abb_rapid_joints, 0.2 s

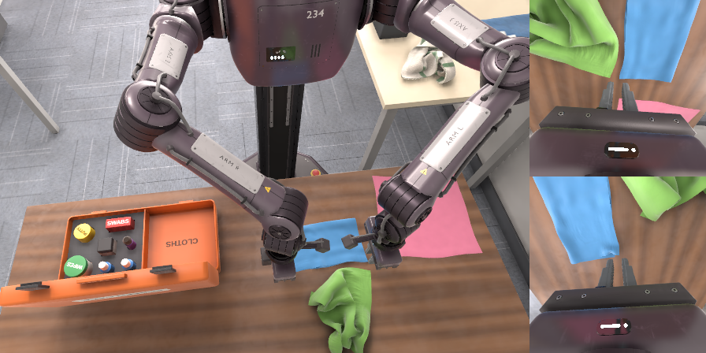R joints 97 15 -122 81 -61 11 67, 523 -82 73, 0 0 -100, 100 0 0, 15. L joints 98 25 -123 85 -61 9 -120, 523 146 72, 0 0 -100, -100 1 0, 15. Torso joints 764. Base. Camera 770 -135 939, -50 5 -86, 12 99 -2
T_ROB_R: MoveAbsJ [96.9,15.4,-121.9,81.1,-60.9,10.8,66.7], vmax, fine, tool0;
T_ROB_R: g_MoveTo 14.6;
T_ROB_L: MoveAbsJ [97.6,25.1,-122.7,85.5,-61.0,8.7,-119.7], vmax, fine, tool0;
T_ROB_L: g_MoveTo 14.9;
Set_torso [763.6];
Set_base [0.0,0.0,0.0];

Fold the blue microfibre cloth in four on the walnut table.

T_ROB_R: MoveAbsJ [97.2,14.7,-122.3,81.1,-60.6,11.2,63.8], vmax, fine, tool0;
T_ROB_R: g_MoveTo 20.6;
T_ROB_L: MoveAbsJ [97.2,27.1,-121.5,88.1,-60.5,7.0,-115.6], vmax, fine, tool0;
T_ROB_L: g_MoveTo 19.9;
